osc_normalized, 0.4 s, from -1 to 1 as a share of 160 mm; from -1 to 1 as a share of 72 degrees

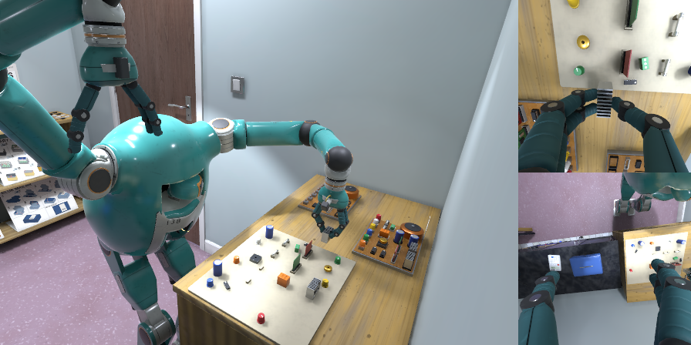R 330 -290 448, 0 0 -100, 0 100 0, 126, tips 0 -75 146, 12 74 147, -12 74 147. L 542 224 85, 1 0 -100, -100 -7 -1, 15, tips 0 16 145, 12 -16 146, -12 -16 146. Base. Camera 850 -575 624, -54 74 -40, 79 61 5

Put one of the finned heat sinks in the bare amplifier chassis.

[0.000, 0.000, 0.000, 0.000, 0.000, 0.000, -1.00, 0.000, 0.000, 0.000, 0.000, 0.000, 0.000, 0.000, 0.000, 0.000, -0.176, 0.733, -0.037, -0.002, -0.005, 0.000, 0.99, 0.000, 0.000, 0.000, 0.000, 0.000, 0.000, 0.000, 0.000, 0.000, 0.000, 0.000, 0.000]
